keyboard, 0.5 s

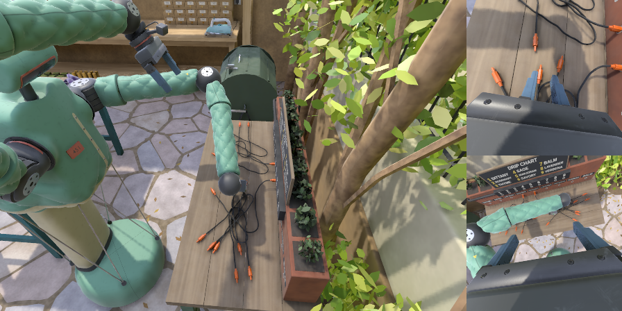R -198 380 769, 50 87 -4, -8 0 -100, 110. L 2 899 766, 10 77 63, 99 -1 -15, 26. Base. Camera 1761, -1 68 73, 100 1 0

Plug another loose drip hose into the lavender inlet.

R> w1 L> a4 f1 s1 q2
